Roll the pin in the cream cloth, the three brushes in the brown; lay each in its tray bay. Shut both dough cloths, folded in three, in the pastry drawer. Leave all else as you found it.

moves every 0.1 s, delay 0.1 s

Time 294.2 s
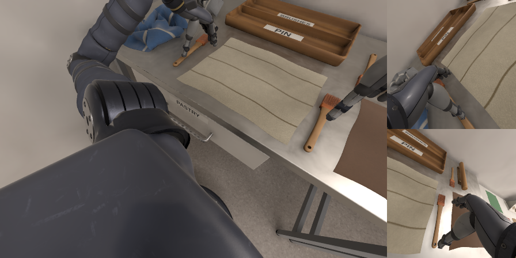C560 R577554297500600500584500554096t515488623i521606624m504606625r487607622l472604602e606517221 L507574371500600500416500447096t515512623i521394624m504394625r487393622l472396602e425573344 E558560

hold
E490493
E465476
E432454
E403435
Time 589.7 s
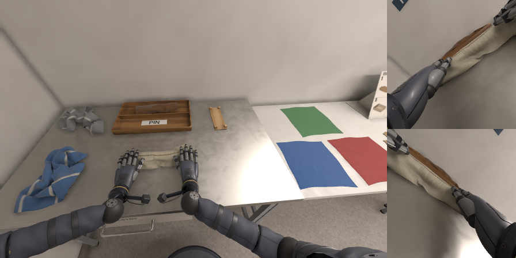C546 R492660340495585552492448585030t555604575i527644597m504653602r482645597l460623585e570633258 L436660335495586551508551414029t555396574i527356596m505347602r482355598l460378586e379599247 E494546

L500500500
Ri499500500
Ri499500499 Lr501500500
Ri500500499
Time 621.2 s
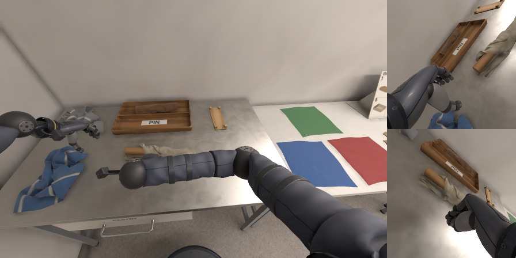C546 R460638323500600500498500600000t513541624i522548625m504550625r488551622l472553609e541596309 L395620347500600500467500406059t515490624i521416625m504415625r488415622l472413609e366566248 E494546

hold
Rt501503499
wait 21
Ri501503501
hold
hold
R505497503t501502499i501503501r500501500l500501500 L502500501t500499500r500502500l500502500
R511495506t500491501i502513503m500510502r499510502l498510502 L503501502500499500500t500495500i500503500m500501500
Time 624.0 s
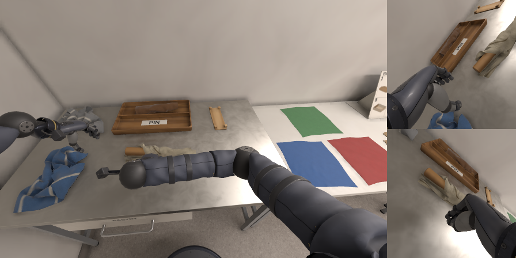C546 R460638323500600500498500600000t513541624i523550626m504550626r488551622l472553609e541596309 L395620347500600500467500406059t515490624i521416625m504415625r488415622l472413609e366566248 E494546

R518493510t500471502i502531504m500529503r499526503l497526503 L506502504500497500500t500499500i500502500m500502500
R522492513t500461501i500541500m500539501r500536501l499536499 L509502505500496500500t500495500i500503500
R524492514t501466499i500532498m500528499 L511503505500496500500t500501500i500499500
R523493515500501500500t501481498i497518497 L511504505500496501500i500499500m500501500
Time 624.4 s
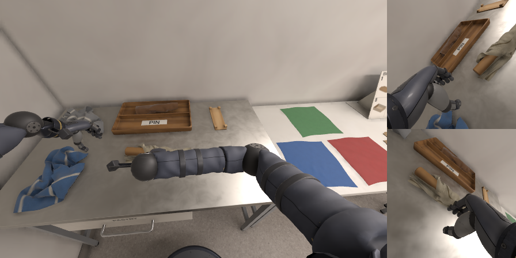C546 R468635328500600500498500600056t513511626i524583629m503582628r487581624l469584611e548595311 L398621349500600500471500404054t515487624i521419625m504417625r488417622l472415609e367567249 E494546

R522494515i498509498m500508498r500510498l502508497 L512505505500496500500
R522495514i498507498e522493505 L514506505500496500500
R521496515i500506498 L514507505500496500500
R521497516t501500500i500506497 L515507506500496500500e504503511
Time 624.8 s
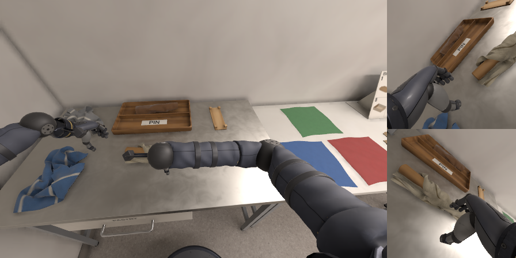C546 R478632334500600500499500600079t514499624i521591628m503593626r487594622l472595607e558593313 L404623351500600500477500403055t515488624i521418625m504418625r488417622l472415609e368569253 E494546

R521499515 L516507505500496500500
R521500515500501500500i500504498 L517506506500496500500
R520500516i500500499 L517508505500496500500
R519501516500501500500 L519510505500495500500
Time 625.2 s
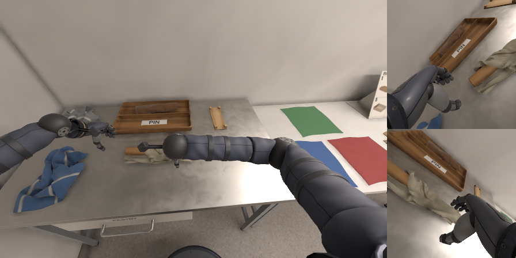C546 R487632341500600500500500600082t515499624i521597626m503594626r487595622l472595607e567591314 L410626354500600500483500401055t515488624i521418625m504418625r488417622l472415609e370571257 E494546

R519503516500502500500 L521511506500495500500
R519504516i500499500e516495499 L523512506500495500500
R519505517500501500500 L524513506500495500500
R517506517500501500500 L525513506500495500500
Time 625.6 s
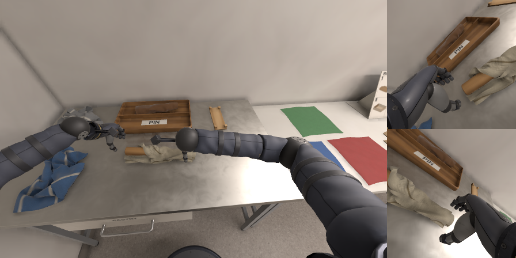C546 R495633348500600500502500600081t515499624i521594625m503594626r487595622l472595607e575590313 L420631356500600500491500400055t515488624i521418625m504418625r488417622l472415609e374576263 E494546

R514506514500501500500 L521511505500496500500
R510504510 L515508503
R505502505 L507504502500499500500
hold
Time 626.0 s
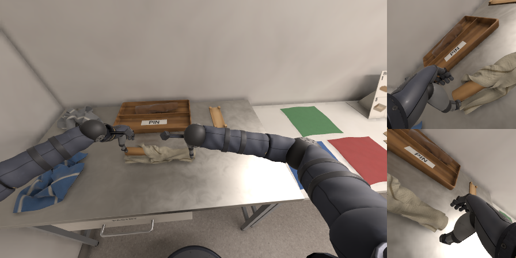C546 R501636354500600500503500600080t515499624i521594625m503594626r487595622l472595607e580589312 L428635358500600499496499400055t515488624i521418625m504418625r488417622l472415609e378581269 E494546

L500500499
hold
hold
hold
hold
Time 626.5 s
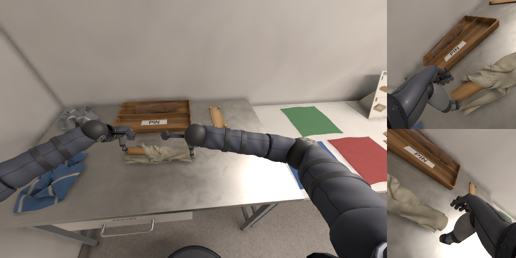C546 R501636354500600500503500600080t515499624i521594625m503594626r487595622l472595607e580589312 L428636358500600499496499400055t515488624i521418625m504418625r488417622l472415609e379581269 E494546

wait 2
R499503499 L500503500
R499507499 L500507500
R499512500 L500511500
R498516500500501500500 L500513500
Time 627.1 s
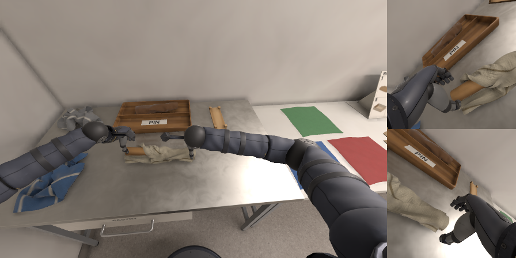C546 R500638354500600500503500600080t515499624i521594625m503594626r487595622l472595607e580590312 L428638358500600499496499400055t515488624i521418625m504418625r488417622l472415609e379582269 E494546

R498517500 L500514500
R498516499 L499514500501499501500
R499516499 L499514500
R499516500e497503499 L500514500
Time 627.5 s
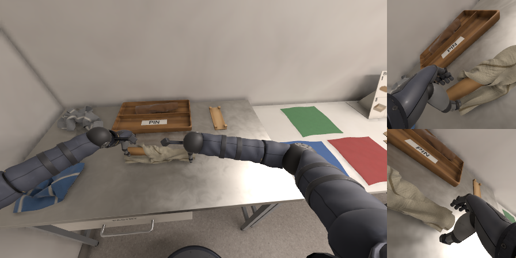C546 R500645354500600500503500600080t515499624i521594625m503594626r487595622l472595607e578593310 L428644358499600500497500400055t515488624i521418625m504418625r488417622l472415609e380584269 E494546

R499513500 L500512500
R499509500 L500508500
R499505499 L500504500
hold
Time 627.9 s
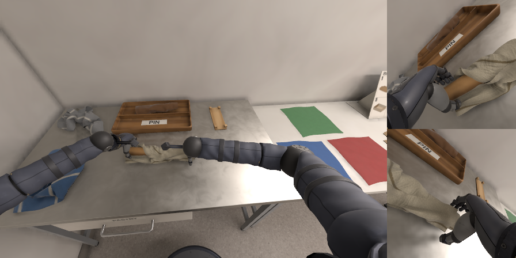C546 R499650353500600500504500600080t515499624i521594625m503594626r487595622l472595607e577595309 L428649358499600500497500400055t515488624i521418625m504418625r488417622l472415609e381587268 E494546

hold
hold
Rt500507500i500495500m501495500r500496500l501496502 Lt500495500i500505500m500505500r500505500l500505500
hold
Rt500506500i500495500m500495500r500496500 Li500505500m500505500r500505500l500504500
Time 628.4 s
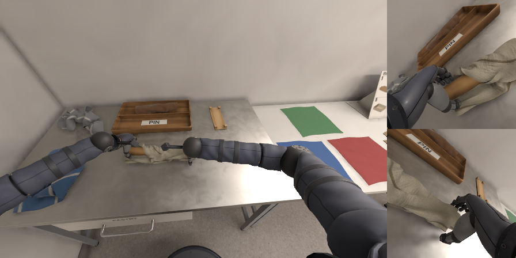C546 R499650353500600500504500600074t515502624i521591625m504592626r487593622l472593608e577595309 L428649358499600500497500400051t515486624i521420625m504420625r488419622l472418609e381587268 E494546

Rt500506500i500495500m500495500r500496500l500493501 Lt500496500i500505500m500505500r500505500l500505500
Rt500506500i500495500m500495500r500496500l500493501 Lt500496500i500505500m500505500r500505500
Rt500505500i500495500m500495500r500495500l500494500 Lt500496500i500505500m500505500r500505500l500505500
Rt500505500i500495500m500495500r500495500l500496500 Lt500496500i500505500m500505500r500505500l500505500
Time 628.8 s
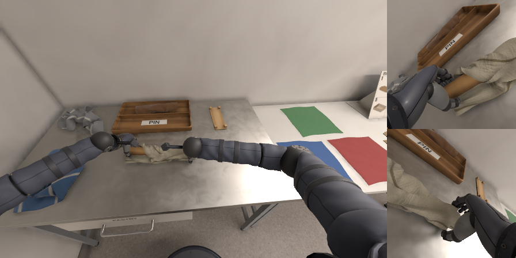C546 R499650354500600500504500600061t515509624i521585625m504585626r487588622l473585609e577595309 L428649358499600500497500400040t515482624i521426625m504426625r488425622l472424609e381587269 E494546

Rt500504500i500495500m500495500r500495500l500496500 Lt500501500i500502500m499500500r500505500l500505500
Rt500504500i500495500m500495500r500495500l500495500 Lt501488498i500505499m500503499r500506500l500505500
Rt500504500i500495500m500495500r500495500l500495500 Lt502476495i499511498m500506498r500503499
Rt500504500i500495500m500494500r500495500l500495500 Lt502471493i499513497m500508498r500504499
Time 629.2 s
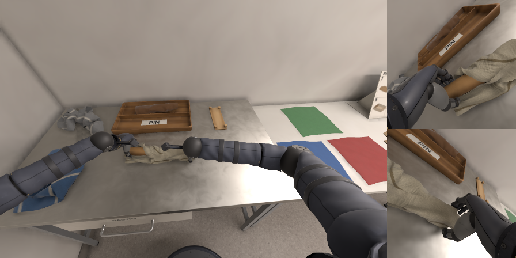C546 R499650354500600500504500600050t515514624i521579625m504579626r487582622l473579609e577595309 L428649358499600500497500400038t515481624i521429625m504428625r488429622l472430609e381587268 E494546

Rt500504500i500495500m500494500r500495500l500495500 Lt503470491i499515496m500509497r500505499l500502500
Rt500504500i500495500m500494500r500495500l500495500 Lt503468490i500516495m500510497r500504499
Ri500495500m500494500r500495500l500495500 Lr500505499
Rt500504500i500495500m500494500r500494500l500495500 Ll500501500
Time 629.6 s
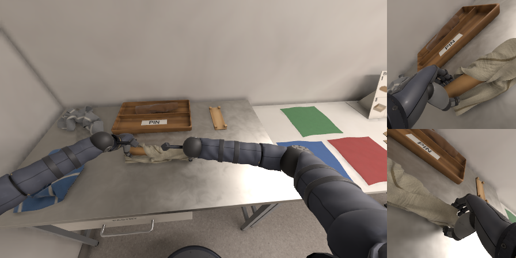C546 R499650354500600500504500600039t515519624i521573626m504572626r487575622l473573609e577595309 L428649358499600500497500400036t515479624i521429625m504428625r487429622l472432609e381587268 E494546

Rt500504500i500494500m500494500r500494500l500495500 Li499517496
Rt500504500i500494500m500494500r500494500l500495500
Rt500504500i500494500m500494500r500494500l500495500
Rt500504500i500494499m500494499r500494500l500495500
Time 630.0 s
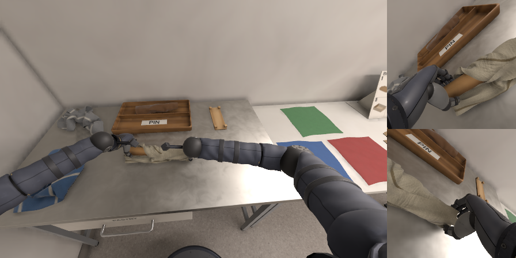C546 R499650354500600500504500600028t515522624i521567626m504565626r487568622l472567609e577595309 L428649358499600500497500400036t515479624i521429625m504428625r487429622l472433609e381587269 E494546

Rt500504500i500494499m500494499r500494500l500495500 Lt503468490i499518495m501511497l500501500
Rt500505500i500495500m500494500r500494500l500495500
Rt500505500i500496500r500494500l500495500
Rt500505500i500496500m500495500r500494500l500495500
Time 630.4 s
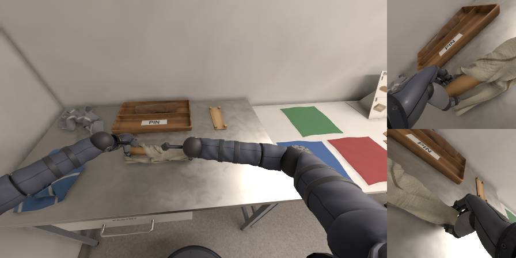C546 R499650354500600500504500600017t515527624i521560625m504557625r487561622l472560609e577595309 L428649358499600500497500400036t515479624i521429625m504428625r487429622l472434609e381587269 E494546

Rt500506500i500495500m500494500r500494500l500495500
Rt500506500i500495500r500494500l500495500
Rt500506500i500494500m500494500r500494499l500495500
Rt499507500i500494500m500494500r500494499l500494500
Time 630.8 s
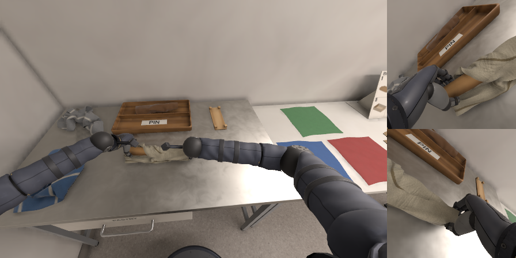C546 R499650354500600500504500600007t516532625i521556626m504552626r487553622l472554609e577595309 L428649358499600500497500400036t515479624i521429625m504428625r487429622l472434609e381587268 E494546

Rt499507499i500493499m500495499r500495500
Rt499508499i500492498
Rt500508499
Rt501510497i499494498m500496498
